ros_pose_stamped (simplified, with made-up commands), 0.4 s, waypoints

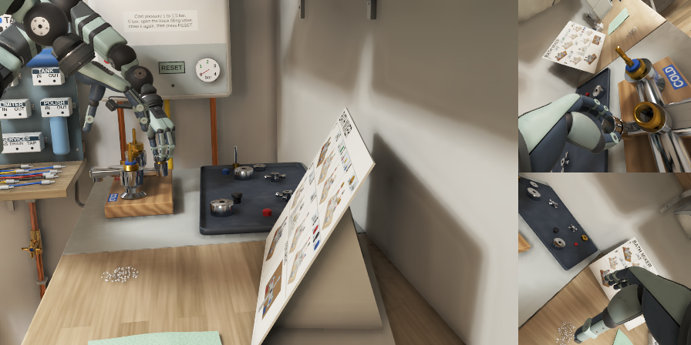R 402 -209 248, 0 0 -100, 100 0 0, 81, tips 13 -10 103, 18 89 104, 3 90 105, -11 90 102. L 468 160 105, 0 0 -100, -53 85 0, 24, tips 13 -22 104, 20 -58 105, 5 -58 105, -9 -34 53. Base. Camera 499 -1258 433, 14 95 -26, 99 -15 -2
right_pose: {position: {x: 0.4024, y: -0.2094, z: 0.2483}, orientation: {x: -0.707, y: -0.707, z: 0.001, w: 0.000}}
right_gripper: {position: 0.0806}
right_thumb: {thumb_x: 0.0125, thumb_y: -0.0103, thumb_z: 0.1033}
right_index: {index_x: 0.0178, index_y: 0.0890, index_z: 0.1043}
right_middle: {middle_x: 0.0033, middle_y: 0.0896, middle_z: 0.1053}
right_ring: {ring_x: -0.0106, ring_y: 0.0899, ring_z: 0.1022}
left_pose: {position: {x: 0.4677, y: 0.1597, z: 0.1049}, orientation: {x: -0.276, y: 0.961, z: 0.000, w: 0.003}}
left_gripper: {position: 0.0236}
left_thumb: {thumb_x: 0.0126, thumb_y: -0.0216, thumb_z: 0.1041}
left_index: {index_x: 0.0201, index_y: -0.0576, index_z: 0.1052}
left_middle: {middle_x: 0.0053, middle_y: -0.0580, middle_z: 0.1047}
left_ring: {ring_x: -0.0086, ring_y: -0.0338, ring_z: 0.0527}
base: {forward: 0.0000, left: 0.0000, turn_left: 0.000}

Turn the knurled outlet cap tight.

right_pose: {position: {x: 0.4023, y: -0.2095, z: 0.2483}, orientation: {x: -0.707, y: -0.707, z: 0.000, w: 0.000}}
left_pose: {position: {x: 0.4687, y: 0.1592, z: 0.1052}, orientation: {x: 0.034, y: 0.999, z: 0.004, w: 0.003}}
left_gripper: {position: 0.0084}
left_thumb: {thumb_x: 0.0161, thumb_y: -0.0490, thumb_z: 0.0935}
left_index: {index_x: 0.0181, index_y: -0.0426, index_z: 0.1002}
left_middle: {middle_x: 0.0051, middle_y: -0.0441, middle_z: 0.0997}
left_ring: {ring_x: -0.0086, ring_y: -0.0339, ring_z: 0.0498}
